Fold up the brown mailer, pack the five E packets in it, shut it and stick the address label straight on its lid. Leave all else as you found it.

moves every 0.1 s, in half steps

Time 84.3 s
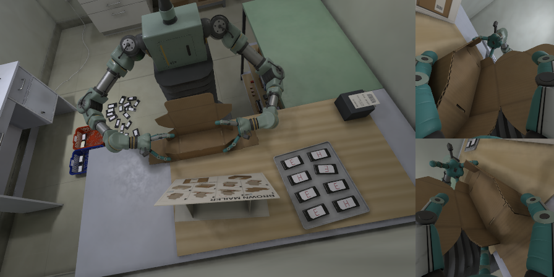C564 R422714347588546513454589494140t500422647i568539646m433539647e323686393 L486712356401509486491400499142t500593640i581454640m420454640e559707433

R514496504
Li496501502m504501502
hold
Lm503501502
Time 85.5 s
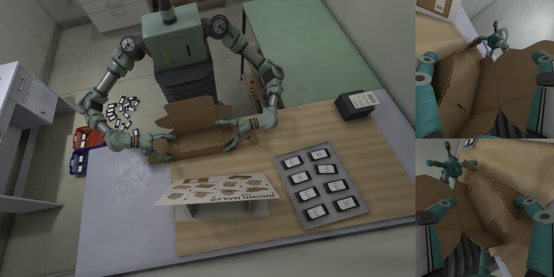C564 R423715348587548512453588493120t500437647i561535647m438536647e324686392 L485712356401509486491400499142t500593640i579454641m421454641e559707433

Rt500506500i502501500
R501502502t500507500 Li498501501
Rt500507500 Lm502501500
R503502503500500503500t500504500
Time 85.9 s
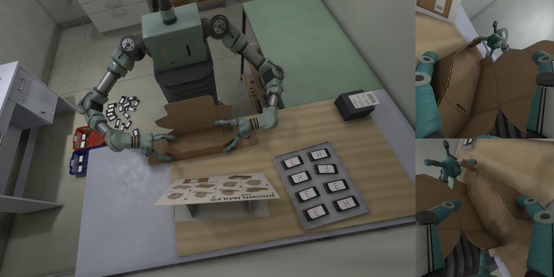C564 R424715348587548512452588493116t500445647i562536647m438536647e324686392 L485712356401509486491400499142t500593640i580454641m421454641e559707433

hold
R503500503 Lm501500501
R501502502t500501500
R501502502498500501500 Lm501500501
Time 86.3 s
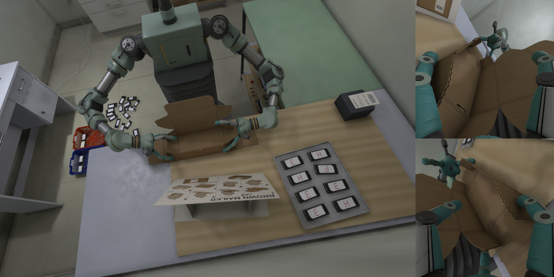C564 R424716348586549512451587493116t500446647i562536647m438536647e324685392 L486712356401509486491400499142t500593640i580454641m421454640e559707433

R503502503t500496501i492495502m508496502 Li498501500m501500501
R504502505t500507500i476486502m524486502
R505500503t500522497i460477498m540477498 Li499500500
R507500505t500527495i458476494m541476494 Lm501500501
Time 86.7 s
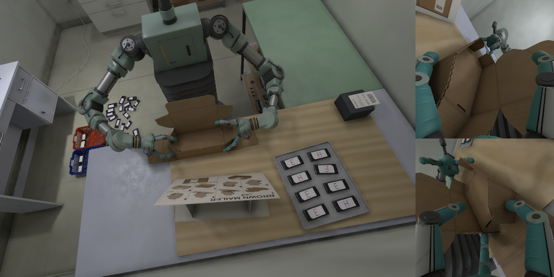C564 R424717348586550512451587493068t500460646i538521648m463521648e325686392 L486711356401509487491400499142t500593640i579454640m419454640e559707433

R508500504t500513498i476487496m523487497
R508500504t500514496i483490492m515492493
R509502505t500498503i506503502m493504502 Lm504501502
R508502504i509505503m490506503 Li501500500
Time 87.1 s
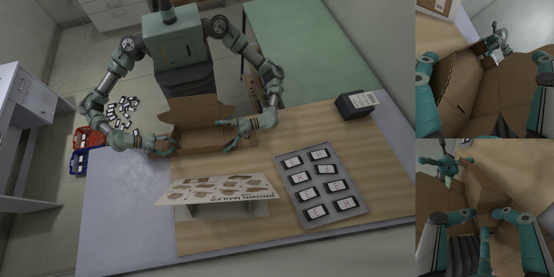C564 R425717348586550512451587493038t500471645i522514645m478513645e325686391 L486712356401509487491400499142t500593640i579454640m418452639e559706433

R509502505i512506504m487507504 Lm505502502
R511500504i508504502m490504502 Li500500501
R515500506i505501501 Lm505503503
R518500506i502500500e511496488 Lm505503503
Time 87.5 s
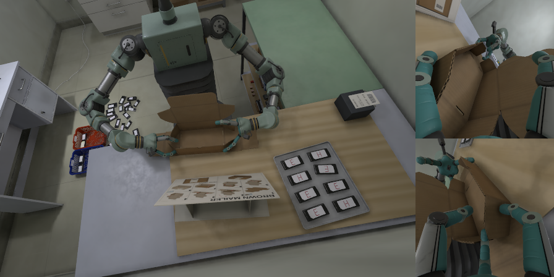C564 R427718348586550512451587493057t500467647i534520648m467519648e326687391 L486712356401509487491400499142t500593640i581453640m419453639e559706433

R521502507i499498500m498499500e513498487
R521502507i497497500m500499500e514502489
R525502508i496496499m501498499 Lm506503503
R528502509i495496499m504498499 Li498501500m505502503
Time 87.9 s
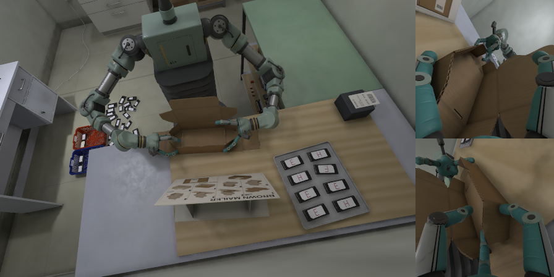C564 R430718348586550511450586493056t500467647i533520647m467518647e327686390 L486712356401509487491400499142t500593640i581453640m420454640e559706433

R530502509i495495499m504498499 Lm505502503
R533502509i495495500 Li497501501m505502504
R537502511i494494500m502499500
R538500513i494493500 L493498501
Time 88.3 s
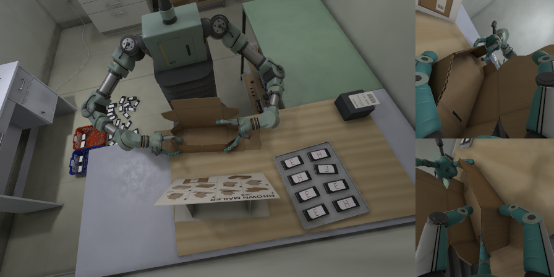C564 R434719349586550511450586493052t500467647i531518647m471516647e329687388 L486711357401510487490400499142t500593640i580454640m419454640e560706434

R536500512i493492500m501500500 Lm508503505
R521498507i497497500
R500496503i498499500 Li498500501
R477496500i499500499 Lm503500501
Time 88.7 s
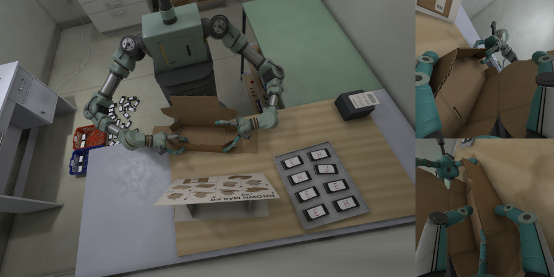C564 R437719350586550512451587493049t500467647i528514647m471517647e332688387 L486712356401509487491400499142t500593640i579454640m422455642e559707433

R459498497i499501499 Lm502500501
R447498494 Li499500501m501500500
R440498492i501502500
R433496493i502502501 Lm500499499
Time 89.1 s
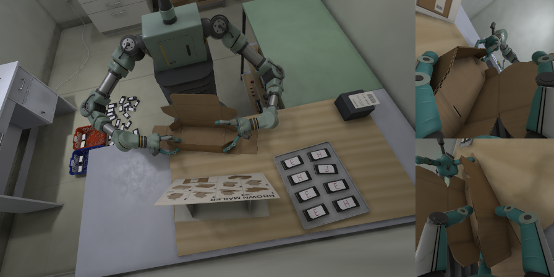C564 R429719348586550512451587493049t500467647i527515646m471517647e328687390 L486712356401509486491400499142t500593640i580454640m422455642e559707433

R430494492
R428494494i501501500 Lm500499500
R444494494
R465496498 Lm500499500
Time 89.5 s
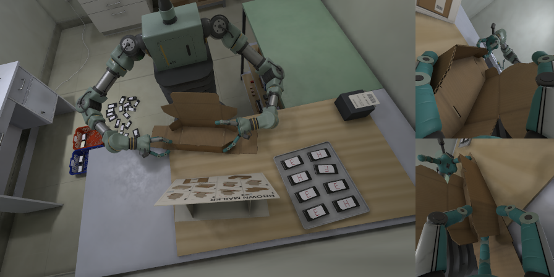C564 R418718347586550512451587493051t500466647i528516646m471517647e322685394 L486712356401509486491400499142t500593640i580454640m420453641e559707433

Lm501500500
Lm501500500
hold
hold
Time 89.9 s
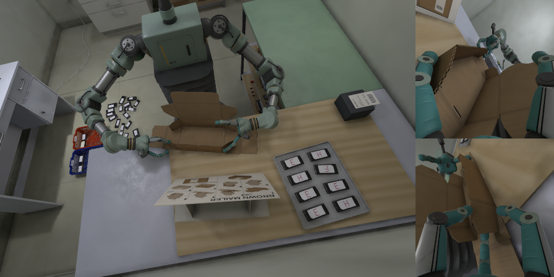C564 R417718347586550512451587493050t500466647i528516646m471517647e322685394 L486712356401509486491400499142t500593640i580454640m420453640e559707433

R488496502 Lm500501501
R477496503
R455494505501502504500
R443492512500502510500
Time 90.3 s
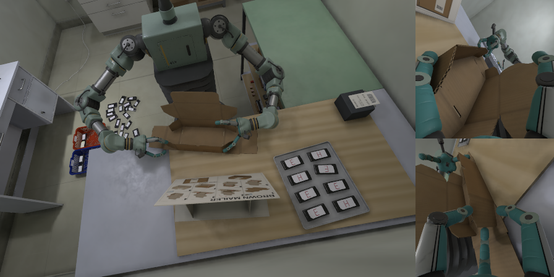C564 R413718347585551512450586493050t500467647i528516646m471517647e320684396 L486712356401509486491400499142t500593640i580454640m419454640e559707433

R445494524499506524500
R455498536499510540500
R468500546496514552500 Lm502500500
R477502552496516559500 Li498501500
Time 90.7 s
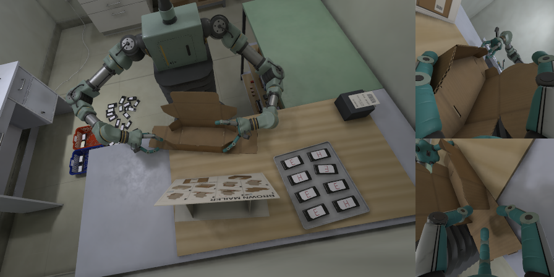C564 R405719353572569507431573496050t500467647i528516646m471517647e314677400 L485712356401509486491400499142t500593640i580454640m419454640e559707433

R485502551496516562500 Lm503500500
R488502548497516564500 Lm502500501
R493504542499516565500
R497504538500514564500
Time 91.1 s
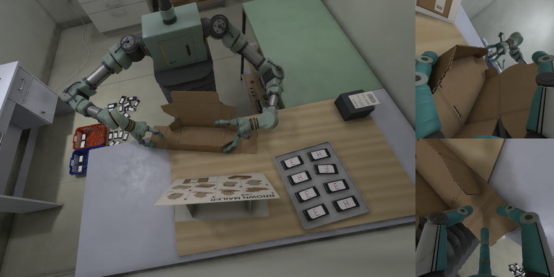C564 R402721360543590501410543502050t500467647i528517646m471517647e315669397 L486712356401509486491400499142t500593640i580454640m420454640e559707433

R505506532501514566500 Li498500501
R510506528503512564500
R513506526503512564500
R513504523504512559500 Li498500502
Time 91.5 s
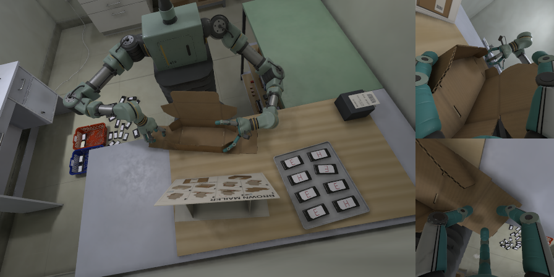C564 R402723365508600500401508510050t500467647i528517646m471517647e327664384 L486712356401509486491400499142t500593640i580454640m420454640e559707433

R509502518502510547500
R506502513502506534500
R502500509501502520500
hold
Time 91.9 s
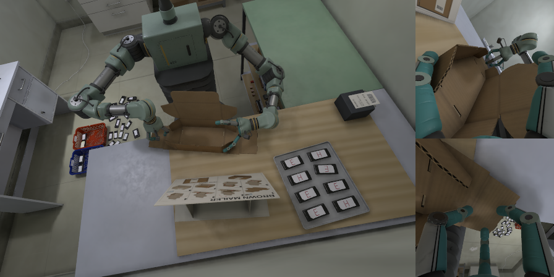C564 R403723367489599501401489513050t500467647i528517646m471517647e339659375 L486712356401509486491400499142t500593640i580454641m420454640e559707433

hold
hold
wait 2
Rt500498501i502501501m498501501
Rt500486503i512507503m488507503 Lm501500501
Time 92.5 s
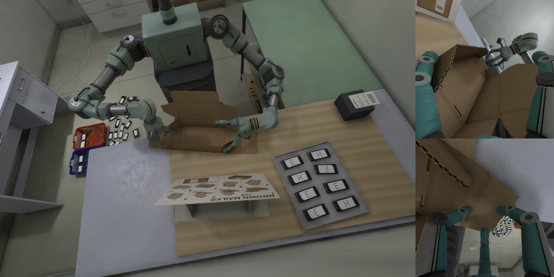C564 R403723367488599501402488513053t500466647i529517647m470517647e340659375 L486712356401509486491400499142t500593640i580454641m420454640e559707434

Rt500469504i528516504m473516504 Li498500500
Rt500461500i536521500m465520500
Rt500467497i531518497m469518497
Rt500480496
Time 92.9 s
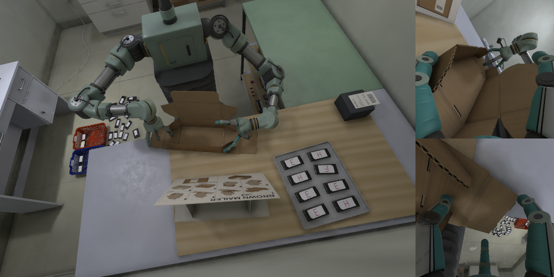C564 R403723367488599501402488513137t500424648i566538648m433538649e340659375 L486712356401509486491400499142t500593640i580454640m419453640e559707433

Rm492505497 Lm502501501
Rt500496499
Rt500499499
R504498502t500506500i496498500m504498500 Lt500504497i503497497m497498497
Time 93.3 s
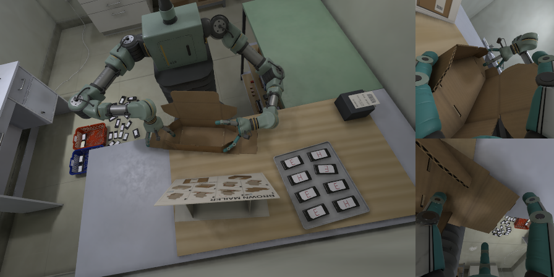C564 R403723367488599501402488513142t500418647i570541647m429541647e340659375 L486712356401509486491400499142t500593640i580454640m420454640e559707433

R508498501t500506500 Li504496496m496497496
R523500500t500505500m503498500 Lt500504497i505496496m495497496
R539500497500500497500t500499500i501500500 Lm497498497
R555500495499500496500t500506502i492495503m509495503 Lm498498498
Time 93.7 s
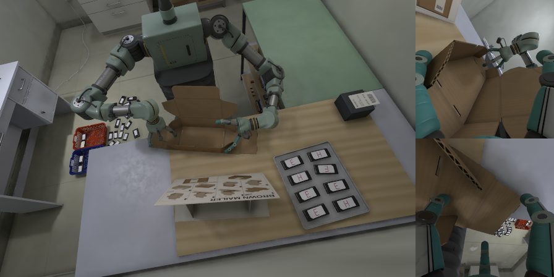C564 R407723366489599501401489513138t500423647i567539647m434539647e343660373 L486712356401509486491400499142t500597637i585450636m415451636e559707433

R563500493t500501499i499499499m501499499 Lm499499499
R567502495499500496500t500506501i492495502m508495502
R567506495499500496500t500498499i503502498m497502498
R563510495 Li500501500m501500501
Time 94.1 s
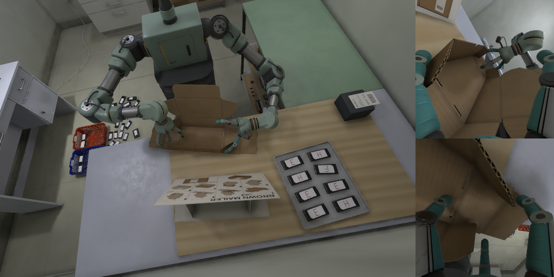C564 R418724365491600501401491513129t500427648i563536648m438536648e352661369 L486712356401509486491400499142t500598636i585450636m414450635e559707433

R555514495t500497499i504502498 Lm501501501
R540518496 Li499501501m502501501
R522520498 Lm502501501
R508520501 Lm502501501
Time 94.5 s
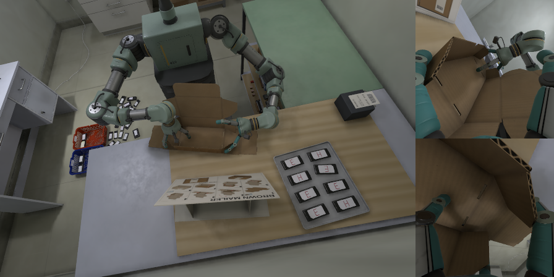C564 R425727364491600501401491513135t500425647i566538646m435538646e360663367 L486712356401509486491400499142t500598636i585451636m415451636e559707433

R501514502 L498496501500502500500m501501501
R500510503 L499496498500508500500i499501501
R498510501m500499500 L501496494500514500500m501501501
L501496492500520500500
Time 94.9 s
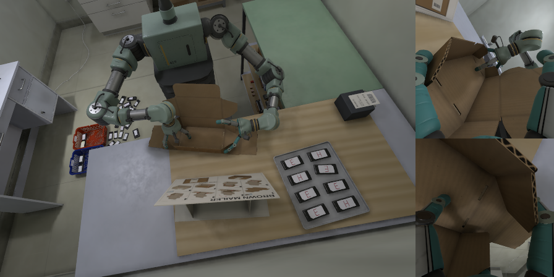C564 R425728364493600500401493513135t500425647i566538646m435538646e359664367 L486711356401509491491400499142t500598636i585451636m416452636e558706431

R498508501501500502500t500499500i499499501 L501498492500524500500i499501501m501500501
L499498493500524500500
Ri498499501m500499501 L495498497500524500500
L490496498500520500500
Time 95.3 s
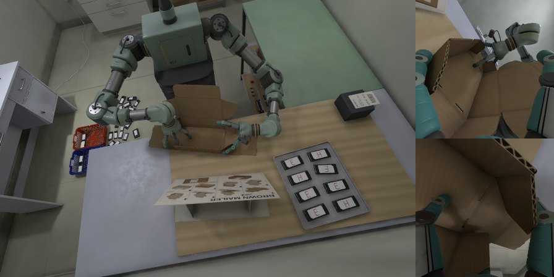C564 R425728364494600500401494513135t500425647i566538647m434538647e359665367 L486712355400508504492400500142t500598636i586451636m416451637e555703423

L486496501500518500500
Rt500499500 L483496504500516500500i497501502
L484496505500512500500i496501503
L487498506i495502504
